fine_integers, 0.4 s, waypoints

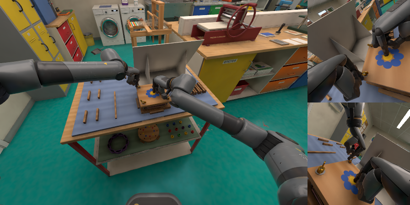R 625 -14 87, 27 26 -93, 77 51 37, 0, tips 23 43 81, 24 48 124, 6 44 75, -13 40 67. L 670 101 94, 0 0 -100, -84 55 0, 0, tips 23 -43 81, 23 -47 124, 6 -44 75, -13 -40 67. Base. Head 0 47. Camera 126 -2 521, 69 -1 -73, -1 -100 0
62461,-1432,8671,13876,26246,5454,0,2332,4328,8074,2352,4763,12398,560,4401,7521,-1308,3993,6667,67038,10145,9406,14930,-27616,24,0,2345,-4312,8079,2346,-4684,12363,560,-4358,7535,-1309,-4016,6688,0,0,0,-85,8189

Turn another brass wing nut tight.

62570,-1422,6765,14001,26393,5060,0,2412,4405,8055,2352,4659,12385,560,4388,7530,-1304,3985,6691,69192,8806,9128,14905,-27589,8,0,2352,-4388,8028,2335,-4759,12417,560,-4337,7514,-1296,-4049,6641,-2,0,2,-61,8186
